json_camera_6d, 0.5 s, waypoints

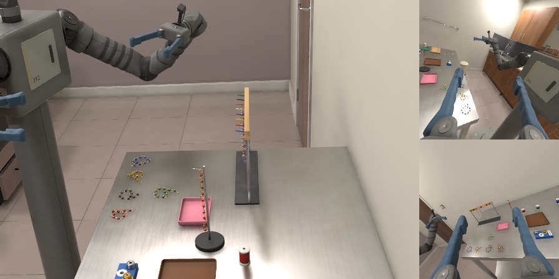R -436 -53 1271, 97 -10 22, 23 69 -69, 113. L -196 -300 1807, -55 46 -69, -83 -35 43, 124. Camera 871, -6 -89 -44
{"right": {"position": [-0.436, -0.053, 1.271], "rotation": [0.086, -0.721, -0.688, 0.225, 0.687, -0.691], "gripper": 0.113}, "left": {"position": [-0.196, -0.300, 1.807], "rotation": [0.044, -0.816, -0.577, -0.831, -0.351, 0.432], "gripper": 0.124}}

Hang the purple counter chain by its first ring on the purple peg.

{"right": {"position": [-0.355, -0.056, 1.333], "rotation": [0.153, -0.749, -0.644, 0.172, 0.662, -0.729], "gripper": 0.092}, "left": {"position": [-0.196, -0.301, 1.807], "rotation": [0.044, -0.816, -0.577, -0.831, -0.351, 0.432], "gripper": 0.124}}
